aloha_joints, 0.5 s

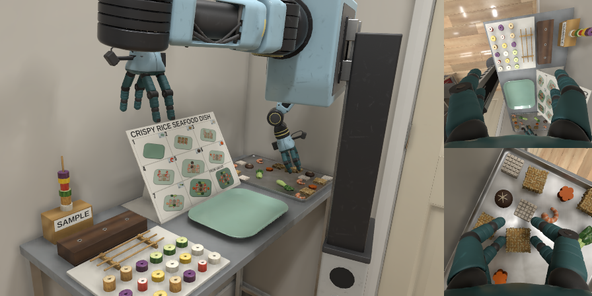R joints 3 81 -61 89 75 -57 -90, 159 -516 48, -41 -9 -91, -21 98 0, 39, tips 19 -28 131, 19 28 131, -19 29 131, -19 -29 132. L joints 92 74 -84 136 -84 95 40, 341 239 391, 0 0 -100, 93 -36 0, 112, tips 19 66 131, 19 -66 131, -19 -66 131, -19 66 131. Torso joints 906. Base. Camera -134 899 560, 38 -87 -30, -91 -41 4
[1.611, 1.298, -1.468, 2.370, -1.466, 1.662, 0.707, 1.00, 0.019, 0.066, 0.131, 0.019, -0.066, 0.131, -0.019, -0.066, 0.131, -0.019, 0.066, 0.131, 0.055, 1.421, -1.071, 1.556, 1.316, -0.999, -1.565, 0.35, 0.019, -0.028, 0.131, 0.019, 0.028, 0.131, -0.019, 0.029, 0.131, -0.019, -0.029, 0.132, 0.906, 0.000, 0.000, 0.000]

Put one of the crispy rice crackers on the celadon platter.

[1.611, 1.298, -1.469, 2.370, -1.466, 1.662, 0.707, 1.00, 0.019, 0.066, 0.131, 0.019, -0.066, 0.131, -0.019, -0.066, 0.131, -0.019, 0.066, 0.131, 0.117, 1.296, -1.040, 1.807, 1.178, -1.200, -1.131, 0.35, 0.019, -0.028, 0.131, 0.019, 0.028, 0.131, -0.019, 0.023, 0.130, -0.019, -0.024, 0.130, 0.906, 0.000, 0.000, 0.000]
